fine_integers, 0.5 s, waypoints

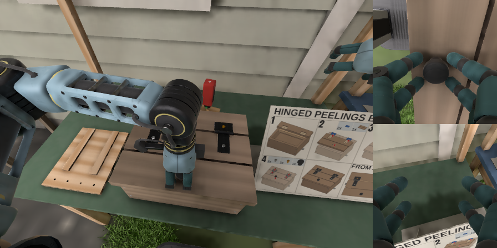R 557 -343 362, 77 -18 -62, -22 -98 1, 65, tips 19 -41 131, 19 41 131, -19 41 131, -19 -41 131. L 304 46 185, 0 0 -100, 100 5 0, 28, tips 19 22 131, 19 -22 131, -19 -22 131, -19 22 131. Base. Head 8 49. Camera 130 10 576, 65 9 -76, 14 -99 0
55707,-34278,36224,27191,-2991,13184,6544,1870,-4093,13093,1857,4071,13116,-1857,4089,13095,-1857,-4099,13116,30385,4637,18474,21685,22693,-56,2820,1861,2222,13101,1857,-2218,13101,-1857,-2233,13086,-1857,2220,13109,0,0,0,1384,8560

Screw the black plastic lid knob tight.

55723,-34295,36213,27190,-2991,13182,6603,1869,-4090,13096,1857,4100,13117,-1857,4119,13095,-1857,-4094,13115,30385,4652,18449,8075,30361,-78,1209,1862,1324,13103,1857,-1364,13102,-1857,-1552,13084,-1857,1367,13109,21,3,1,1381,8559
